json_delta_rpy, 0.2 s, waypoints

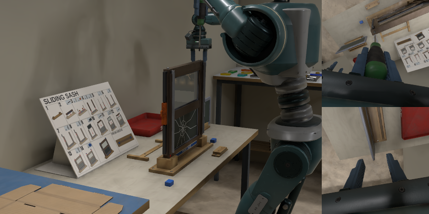R 490 -440 315, -1 -1 -100, 100 3 -1, 44. L 368 -157 552, 2 1 -100, 57 82 1, 29. Base. Camera -308 1478 558, 45 -87 -21, -89 -46 0

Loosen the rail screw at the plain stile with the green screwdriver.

{"right": {"position": {"x": 0.2, "y": -0.1, "z": -0.1}}, "left": {"position": {"x": -1.3, "y": -1.8, "z": -20.0}, "rotation": {"roll": 0.0, "pitch": 0.0, "yaw": 0.1}, "grip": 0.00}}
